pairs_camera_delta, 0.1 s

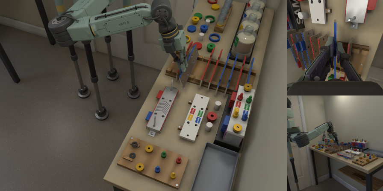R 150 -115 1074, 37 69 62, -84 -4 54, 4. Base. Camera 889, -1 -62 -78

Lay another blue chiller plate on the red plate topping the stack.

position x=-18 y=+16 z=-15 rotation rx=-3.5 ry=+6.9 rz=-5.5 grip=-4 | base forward=+0 left=+0 turn_left=+0.0
